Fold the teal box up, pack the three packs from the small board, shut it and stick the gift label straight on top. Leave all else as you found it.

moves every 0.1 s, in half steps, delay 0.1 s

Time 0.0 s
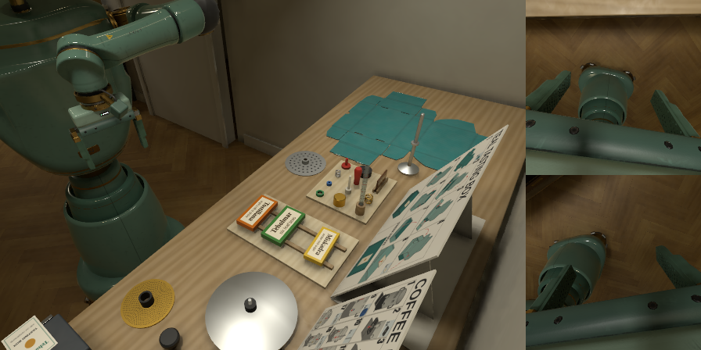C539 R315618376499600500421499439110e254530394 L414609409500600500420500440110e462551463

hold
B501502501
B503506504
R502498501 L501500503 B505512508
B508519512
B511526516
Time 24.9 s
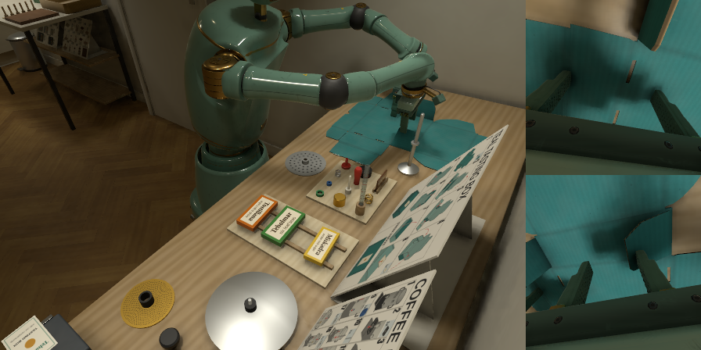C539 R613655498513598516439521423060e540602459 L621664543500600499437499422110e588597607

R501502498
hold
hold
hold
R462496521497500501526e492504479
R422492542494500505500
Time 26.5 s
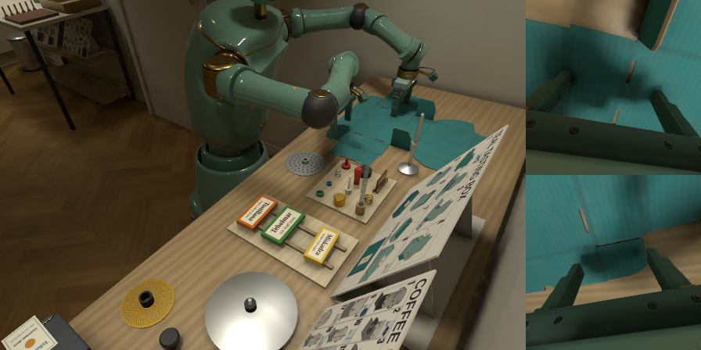C539 R560659507505600504437506422086e530604439 L621664543500600499437499422110e588597607

hold
hold
R501512498
R500524500
R500528500
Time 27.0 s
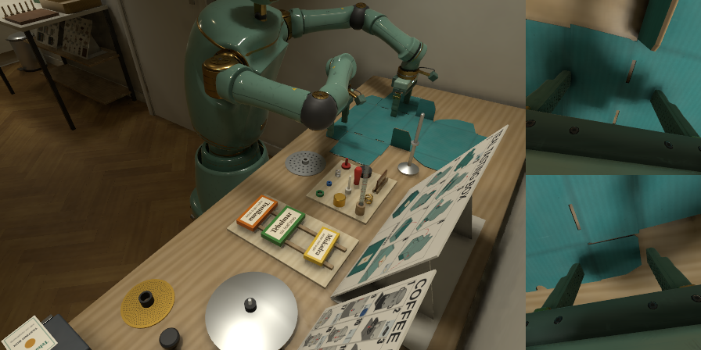C539 R557662507503600503437505422086e529604439 L621664543500600499437499422110e588597607

R500526500
R500516500500498500500
hold
hold
R501504498500500500497
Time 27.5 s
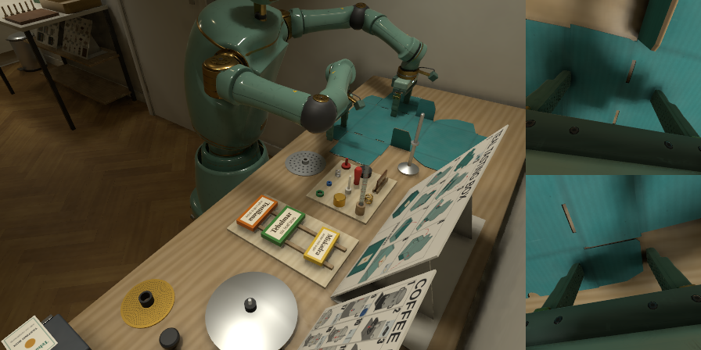C539 R557665507503600503438504422086e529607439 L621664543500600499437499422110e588597607

hold
R502502501501500498497
hold
R502502501503500499497
hold
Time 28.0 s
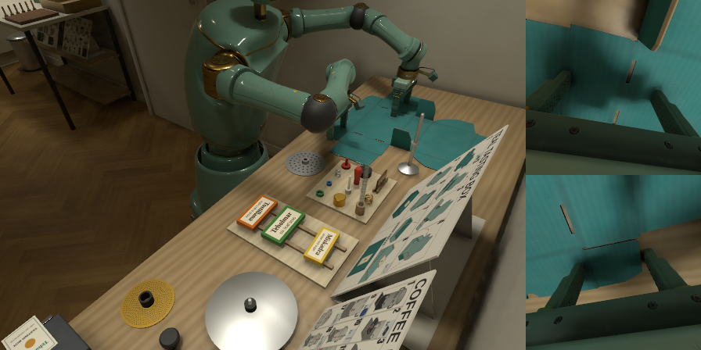C539 R557665507503600502438503422077e529607439 L621664543500600499437499422110e588597607

R502502501501500498497
hold
R502502501500500500497
hold
R502502501503500499497
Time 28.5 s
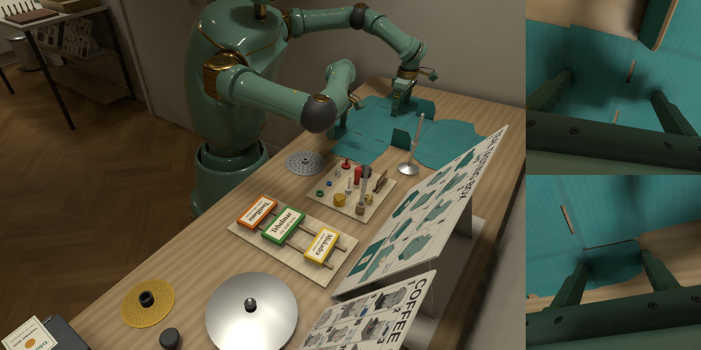C539 R557665507503600502438503422072e529607439 L621664543500600499437499422110e588597607

hold
R503502503501500498497
hold
hold
hold
R505492504
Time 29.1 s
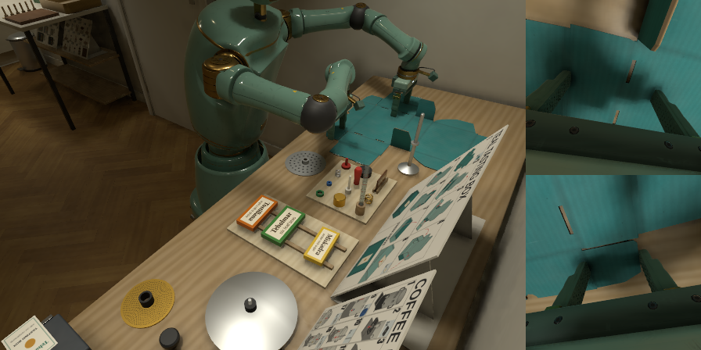C539 R556665506503600502437503422067e529606439 L621664543500600499437499422110e588597607

R505482504
R508474507
R510468509503500499497
R513464512
R517464518
